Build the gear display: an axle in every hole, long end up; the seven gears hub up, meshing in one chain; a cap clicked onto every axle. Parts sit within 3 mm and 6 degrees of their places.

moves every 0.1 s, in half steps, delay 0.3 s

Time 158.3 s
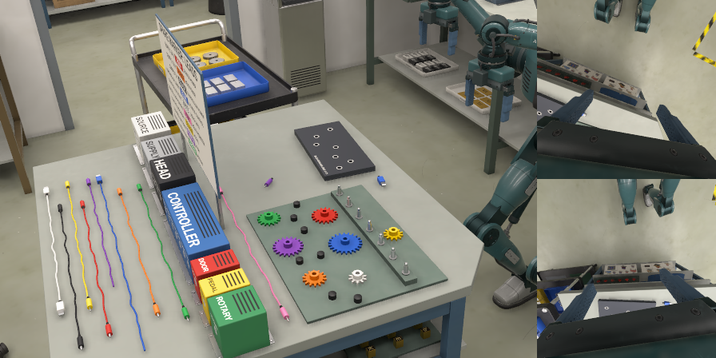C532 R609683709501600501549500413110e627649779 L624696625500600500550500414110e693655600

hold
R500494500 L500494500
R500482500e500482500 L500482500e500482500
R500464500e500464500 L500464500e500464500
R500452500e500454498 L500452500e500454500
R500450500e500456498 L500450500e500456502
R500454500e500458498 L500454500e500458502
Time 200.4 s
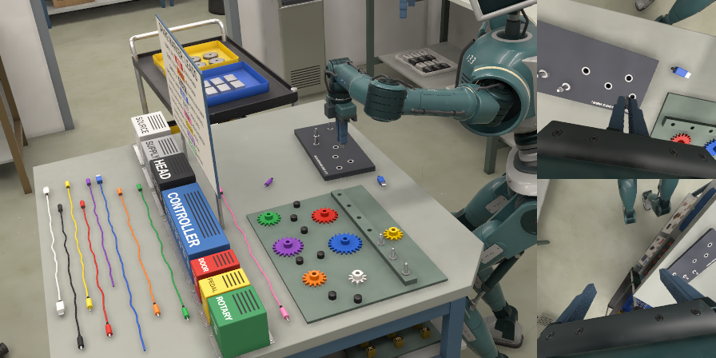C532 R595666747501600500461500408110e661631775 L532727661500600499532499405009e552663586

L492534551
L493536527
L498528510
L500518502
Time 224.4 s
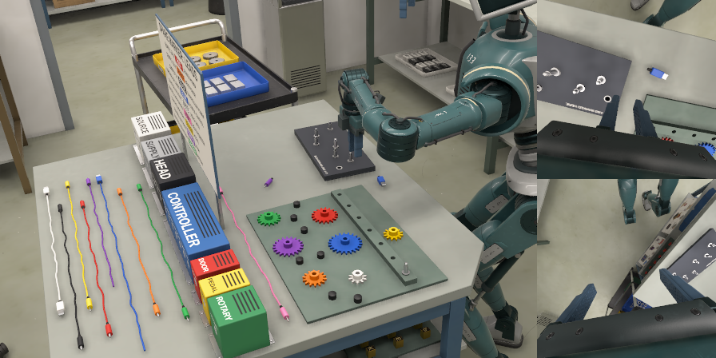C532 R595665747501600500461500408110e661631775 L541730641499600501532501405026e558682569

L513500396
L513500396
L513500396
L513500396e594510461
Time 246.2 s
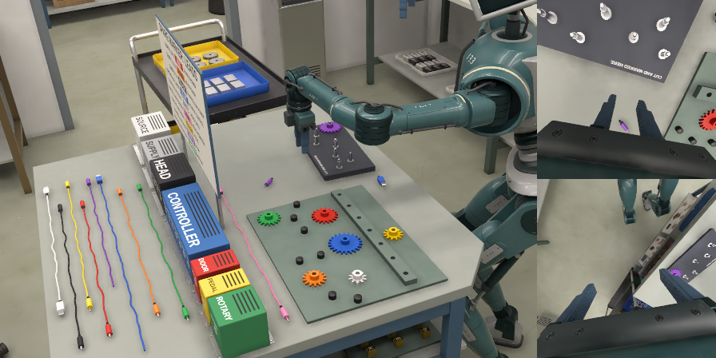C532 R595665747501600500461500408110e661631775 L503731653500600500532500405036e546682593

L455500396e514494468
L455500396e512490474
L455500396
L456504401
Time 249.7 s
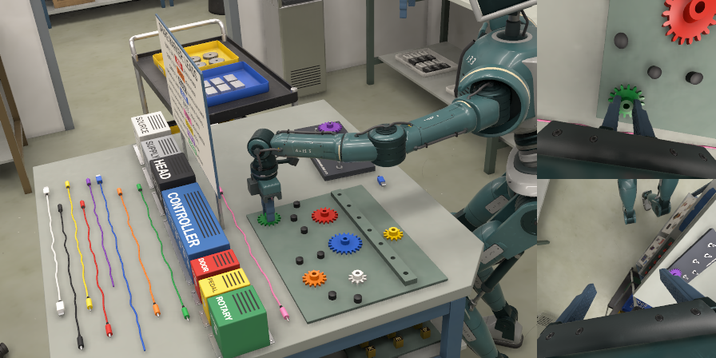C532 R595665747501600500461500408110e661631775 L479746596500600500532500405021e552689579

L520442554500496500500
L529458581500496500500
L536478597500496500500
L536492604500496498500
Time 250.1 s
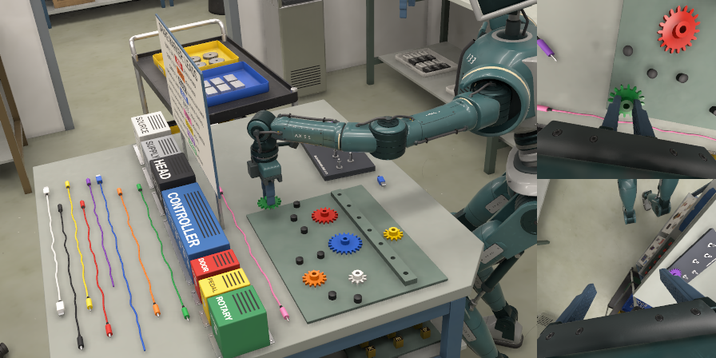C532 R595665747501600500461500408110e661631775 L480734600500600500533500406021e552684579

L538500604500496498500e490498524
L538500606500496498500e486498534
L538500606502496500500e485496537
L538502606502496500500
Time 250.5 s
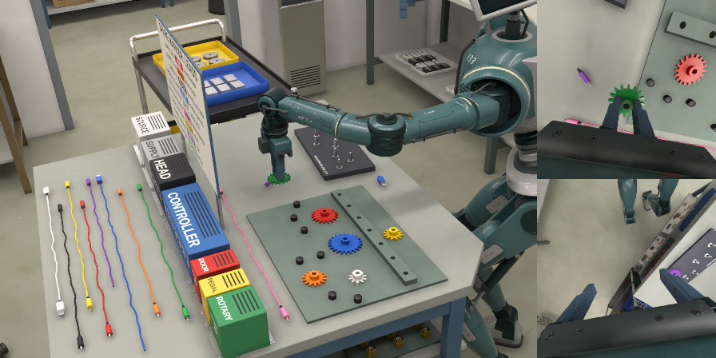C532 R595665747501600500461500408110e661631775 L488730621500600500536500407021e551683581

L538500604500496500500
L538498604500496498500
L538500604500496498500
L538500606500496500500
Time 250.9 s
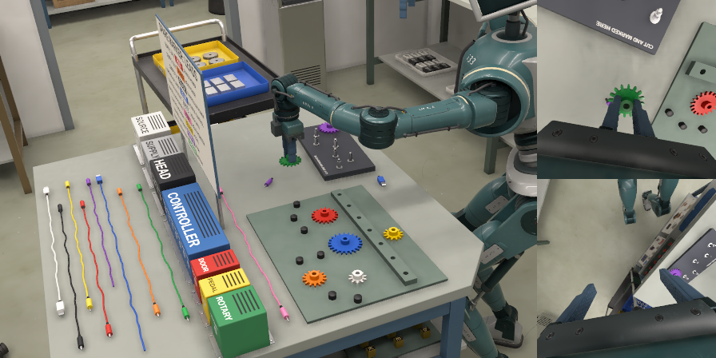C532 R595666747501600500461500408110e661631775 L496730644500600500539500408021e548682589

L538500606500496500500e491496572
L536500604502496500500e495490573
L536500604502496500500
L536500604500496500500
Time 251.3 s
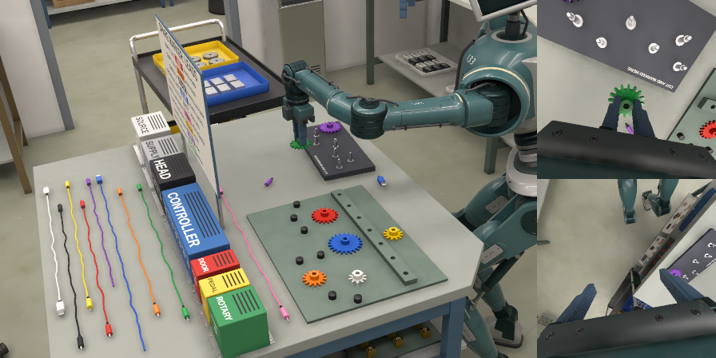C532 R595665747501600500461500408110e661631775 L504730667500600499542499409021e544683603

L533502593500496500500
L528510579502494500500
L521516559
L515520539500496500500
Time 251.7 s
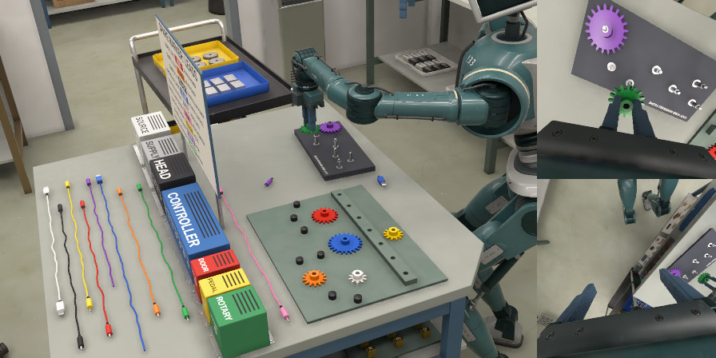C532 R595665747501600500461500408110e661632775 L512730690500600500544499410021e544681621

L507520520
L502514509500498500500
L500506502
hold
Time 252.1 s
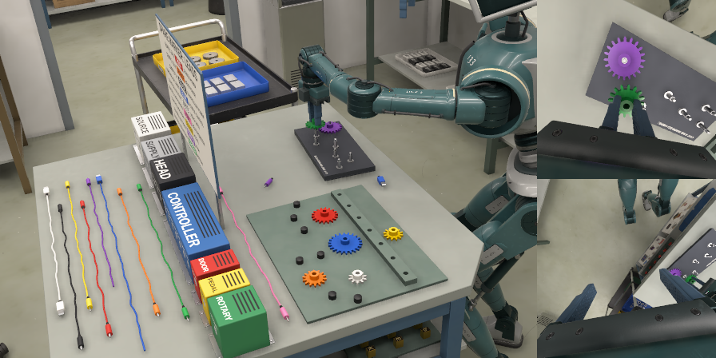C532 R595665747501600500461500408110e661632775 L516733701500600500547500412021e546683632

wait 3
L500506498
L500512498
L500516500
L500516500
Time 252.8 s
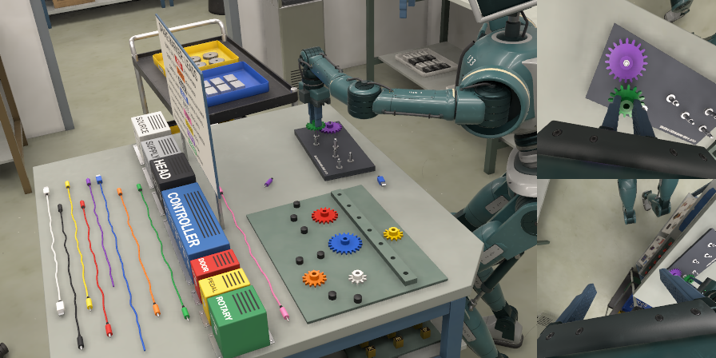C532 R595665747501600500461500408110e661632775 L516735702500600500548500412021e546684633

L502514500
L500514500
L500516500
L500518500
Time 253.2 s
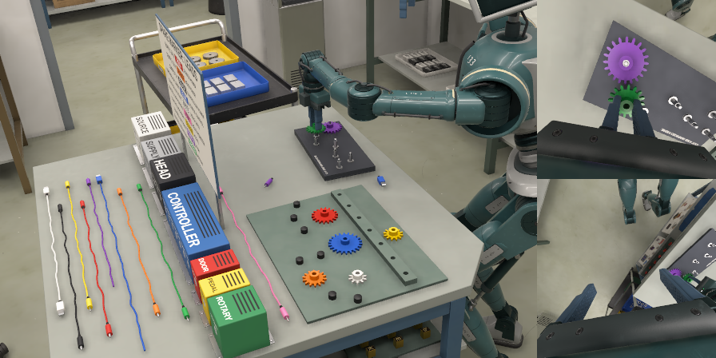C532 R595665747501600500461500408110e661632775 L516738702500600500548500412021e546686633

L500516500
L500512500
L500506500
hold
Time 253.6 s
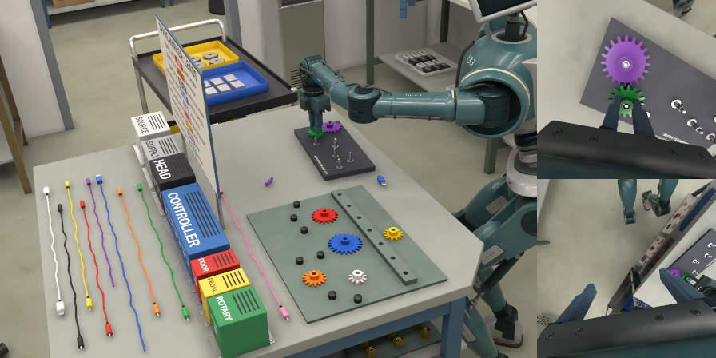C532 R595665747501600500461500408110e661632775 L516741702500600500548500412021e546688633

hold
L500500500500500500510
L500500500500500500508
hold
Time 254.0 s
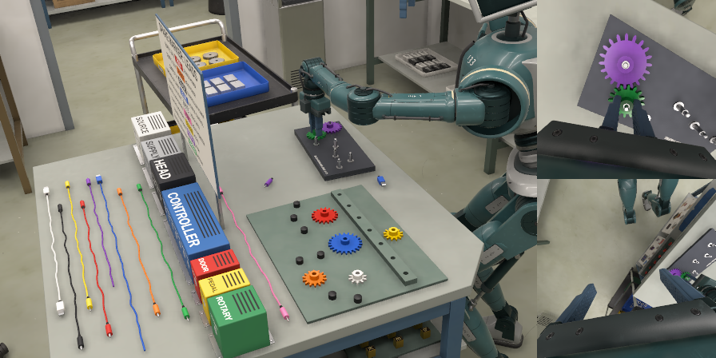C532 R595665747501600500461500408110e661632775 L516743701500600500548500412021e546688633

hold
hold
hold
L500482500500500500507
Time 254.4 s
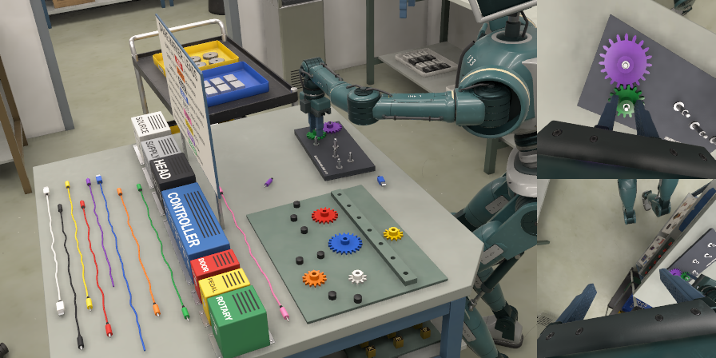C532 R595665747501600500461500408110e661632775 L516743701500600500548500412029e546688633

L499462498
L499450479
L498452456
L495464429500502500500e489480427
L494478408e492486405
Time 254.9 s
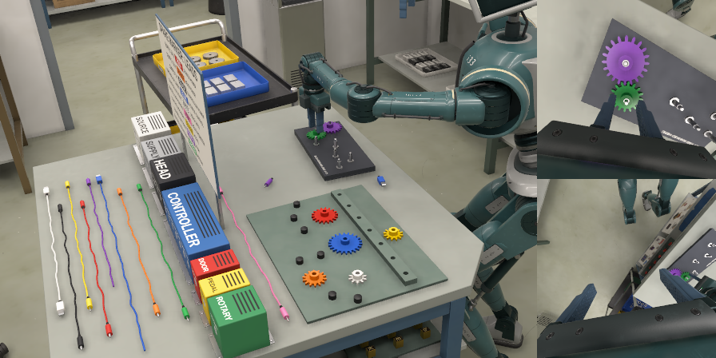C532 R595665748501600500461500408110e661632775 L516737701500600500548500412036e546687633

Re500500500 L493490395500502500500
L491498393500504500500
L491500393
L494504391499504498500
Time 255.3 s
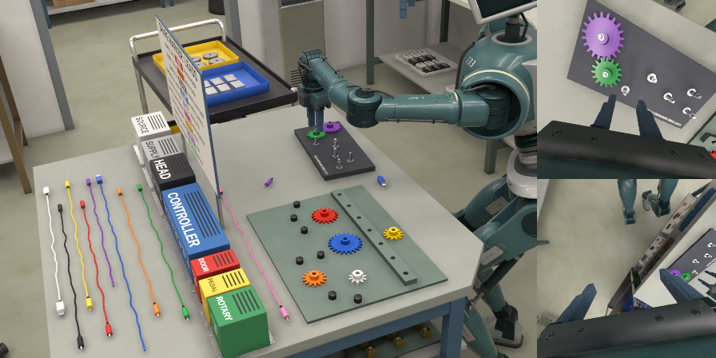C532 R595666747501600500461500408110e661632775 L515731684500600500547501412036e544683618

L492500391
L492500391498502500500
L494500391500502500500
L493500393500504500500
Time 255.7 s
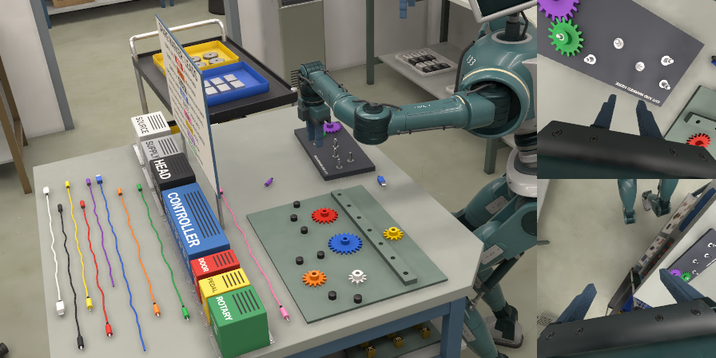C532 R595666747501600500461500408110e661632775 L513730661500600501544501410036e546683596

L491500393
L491500393498502500500
L492500391498504500500
L492502391
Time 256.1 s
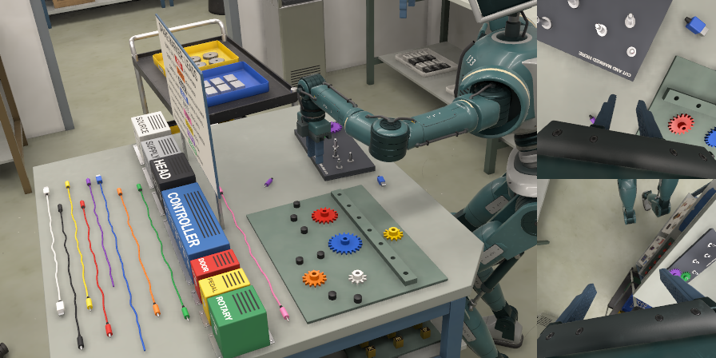C532 R595665747501600500461500408110e661632775 L512730637499600501542501409036e553684577

L492502391500502500500
L491500393500502500500
L491498393500504500500
L491500393
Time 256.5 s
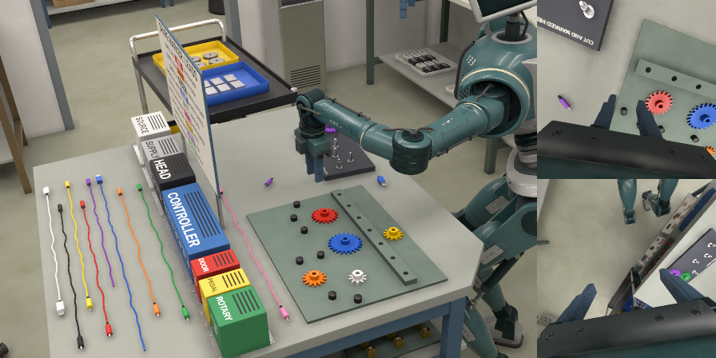C532 R595665747501600500461500408110e661632775 L510731614500600500541500409036e562685563

L492502391498502500500
L492500391498502500500
L491498393500504500500
L491500393
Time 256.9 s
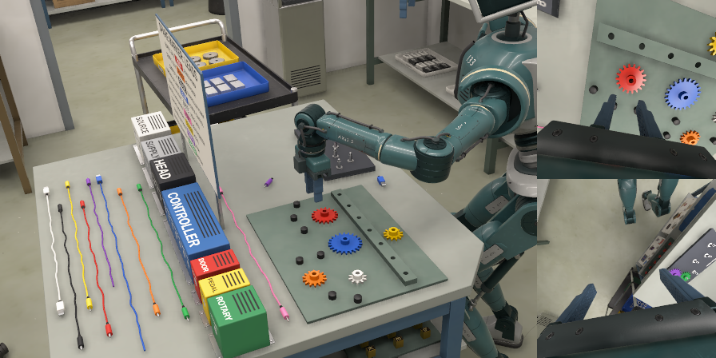C532 R595665747501600500461500408110e661632775 L509731590500600501539501408036e572686554

L492502391498502501500
L491500393498502501500
L491500393498504500500
L493504395
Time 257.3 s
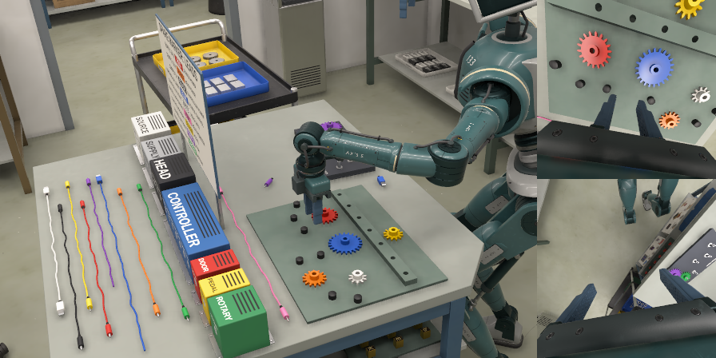C532 R595665747501600500461500408110e661632775 L507731566500600501536501407036e578686549

L492514407500502500500
L492524422500502502500
L494530447498504501500
Re500500500 L497532470e495496503
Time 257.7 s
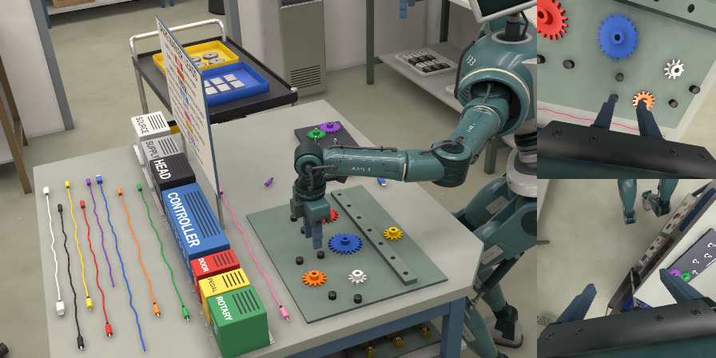C532 R595665747501600500461500408110e661632775 L506731543500600501534500406036e580686548

L498526489498502500500
L499516496500502500500
hold
hold
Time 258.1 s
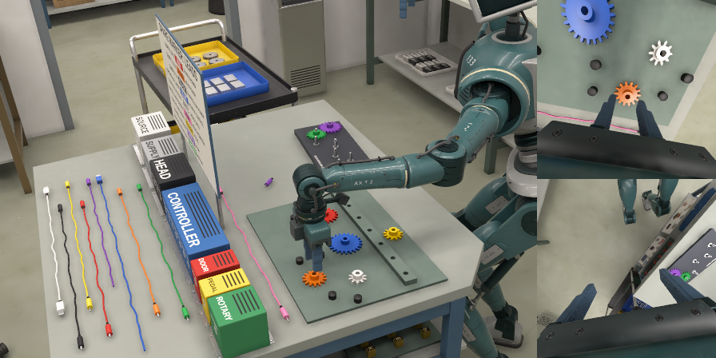C532 R595665747501600500461500408110e661632775 L505738533500600500532500405036e578686549

L500500502
hold
hold
hold
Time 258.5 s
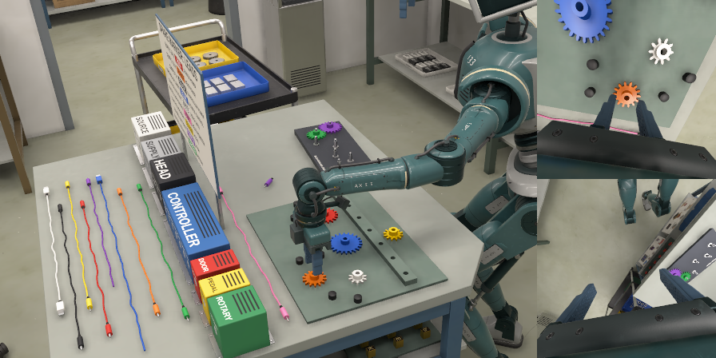C532 R595665747501600500461500408110e661632775 L505739533500600500532500405036e578686550

L502512500
L502524500
L500530500
L500528500
L500520500
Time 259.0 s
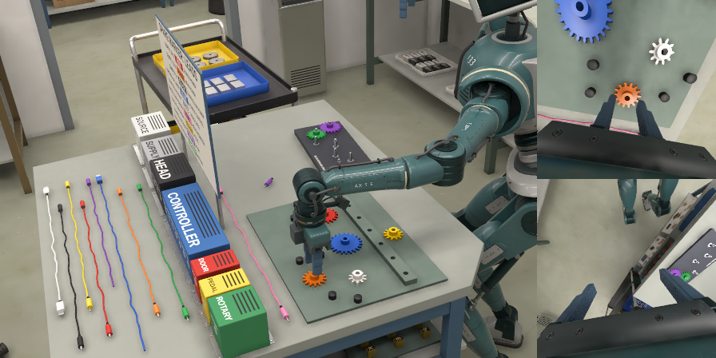C532 R595665747501600500461500408110e661632775 L505740533500600500532500405036e578686549

L500512500
L500506500
hold
L500502500500500500464
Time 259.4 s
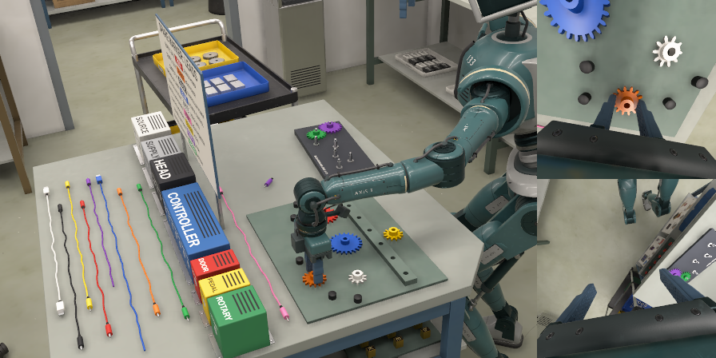C532 R595665747501600500461500408110e661632775 L505746533500600500532500405036e578687550

hold
hold
hold
hold
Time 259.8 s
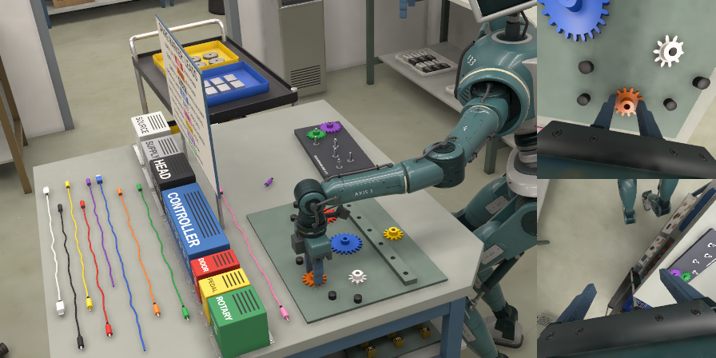C532 R595665747501600500461500408110e661632775 L505746533500600500532500405032e578687550

hold
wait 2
L500484502
L499462504
L501444513
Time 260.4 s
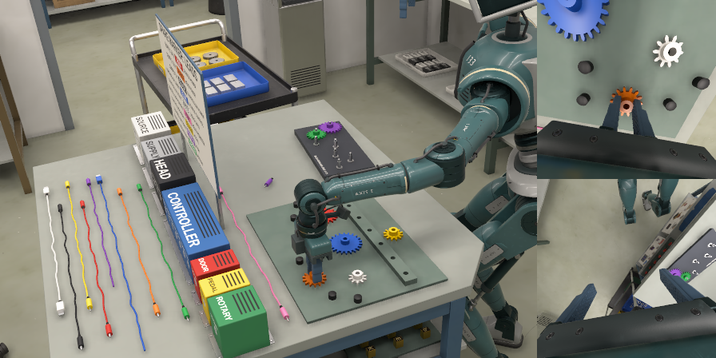C532 R595665747501600500461500408110e661632775 L505746533500600500532500405020e578687549

L503436530500502500500
L505444557
L505458580500502500500
L507476596
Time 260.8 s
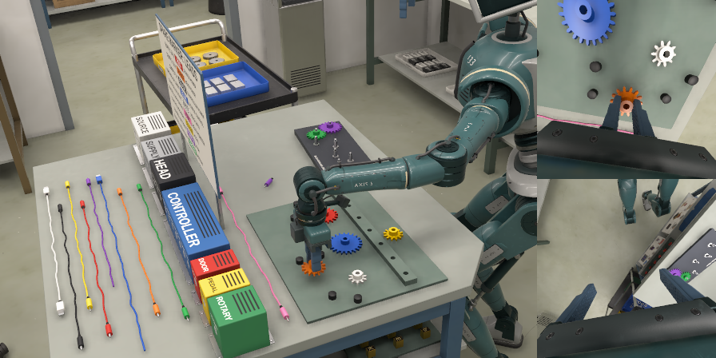C532 R595665747501600500461500408110e661632775 L505737535500600500532500405020e578686549

L509492605500504498500
L508500609
L508502611502502500500
L508500609502502500500
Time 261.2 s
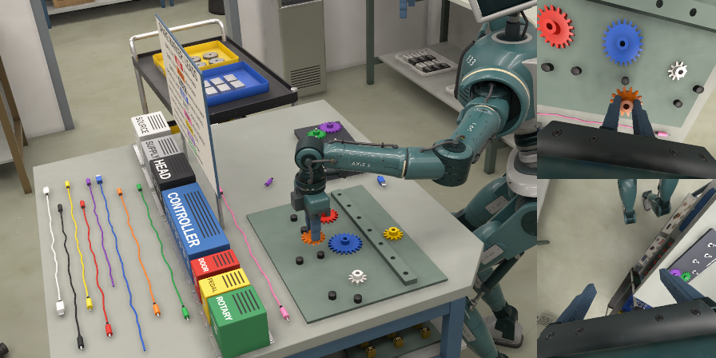C532 R595665747501600500461500408110e661632775 L506730553500600499530499405020e580685548

L509500607502504499500
Re500500500 L508500609e468494523
L508500609500504500500
L506498609
